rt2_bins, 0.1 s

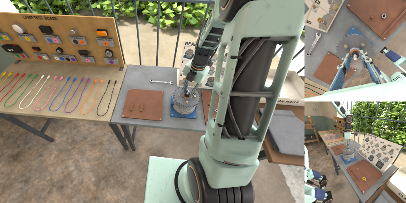R 469 -6 145, 0 1 -100, -60 -80 0, 34. Base. Camera -8 143 712, 57 6 -82, 11 -99 0

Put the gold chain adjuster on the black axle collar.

0 128 128 137 128 128 128 192 128 128 128
